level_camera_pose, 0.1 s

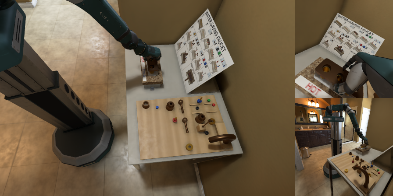R 43 640 590, -1 97 25, 100 -1 9, 35, tips 16 12 124, 15 80 125, 6 45 62. Base. Camera 772, 2 88 47, 100 -2 0
R511660398499597525600499509035t500500500i500500500m500500500 B500500500

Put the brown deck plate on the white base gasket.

R511661398499597525600499509020t501514498i501487499
